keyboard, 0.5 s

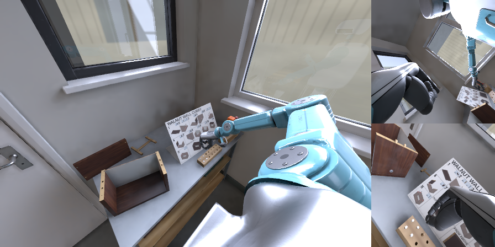R 114 563 519, -7 100 0, -84 -6 54, 0, tips 16 37 122, 17 51 122, 6 44 73. L -339 300 30, 39 51 77, -36 85 -39, 0, tips 21 -44 80, 17 -48 124, 6 -44 74. Base. Head -44 37. Camera 1492, 0 59 80, 100 0 0

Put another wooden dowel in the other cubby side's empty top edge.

R> d64 f56 w38 k1 e9 l3 z7 thumb 0 0 -1 middle 1 0 -1
